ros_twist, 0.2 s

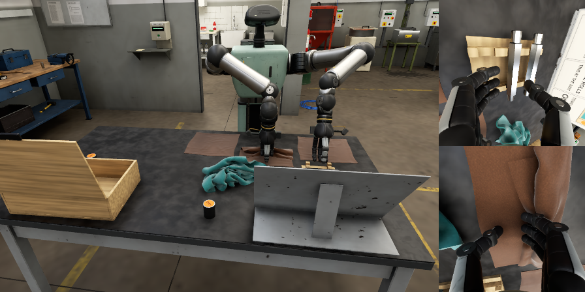R 541 24 20, -8 2 -100, -99 11 8, 31, tips 0 -25 144, 23 24 147, 0 24 147, -23 24 147. L 664 234 79, 44 -5 -89, 89 -9 45, 42, tips 0 31 145, 23 -29 147, 0 -29 147, -23 -29 146. Base. Camera 1679 -106 666, -88 -7 -46, -6 100 -3

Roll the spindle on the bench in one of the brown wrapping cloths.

right_twist: {linear: {x: -0.012, y: 0.003, z: -0.001}, angular: {x: 0.00, y: 0.00, z: 0.00}}
right_gripper: {position: 0.062}
right_thumb: {thumb_x: 0.000, thumb_y: -0.059, thumb_z: -0.004}
right_index: {index_x: 0.000, index_y: 0.036, index_z: 0.000}
right_middle: {middle_x: 0.000, middle_y: 0.037, middle_z: 0.000}
right_ring: {ring_x: 0.000, ring_y: 0.035, ring_z: 0.000}
left_twist: {linear: {x: -0.002, y: 0.001, z: 0.001}, angular: {x: 0.00, y: 0.00, z: 0.00}}
left_gripper: {position: 0.042}
left_thumb: {thumb_x: 0.000, thumb_y: 0.000, thumb_z: 0.000}
left_index: {index_x: 0.000, index_y: 0.000, index_z: 0.000}
left_middle: {middle_x: 0.000, middle_y: 0.000, middle_z: 0.000}
left_ring: {ring_x: 0.000, ring_y: 0.000, ring_z: 0.000}
cmd_vel: {linear: {x: 0.000, y: 0.000}, angular: {z: 0.00}}
